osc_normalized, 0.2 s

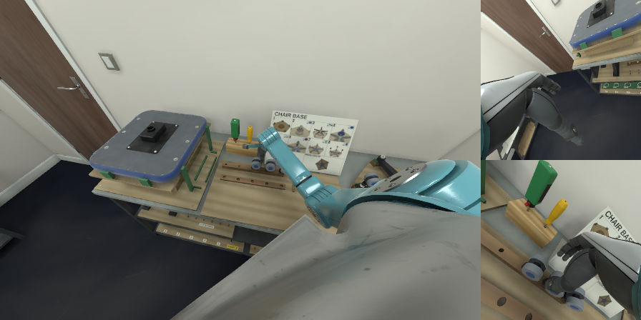R 486 -441 147, -1 0 -100, 71 -71 -1, 57, tips 15 11 124, 22 83 126, 4 82 126. L 367 422 349, 0 0 -100, -100 0 0, 96, tips 15 12 123, 21 -106 124, 4 -106 125. Base. Head -34 48. Camera 96 -44 720, 55 -37 -74, -56 -83 0

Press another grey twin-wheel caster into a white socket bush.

[0.126, 0.107, -0.027, 0.000, 0.000, 0.000, -0.17, 0.000, 0.000, 0.000, 0.000, 0.000, 0.000, 0.000, 0.000, 0.000, 0.000, 0.000, 0.000, 0.000, 0.000, 0.000, -1.00, 0.000, 0.000, 0.000, 0.000, 0.000, 0.000, 0.000, 0.000, 0.000, 0.000, 0.000, 0.000, 0.000, 0.000]
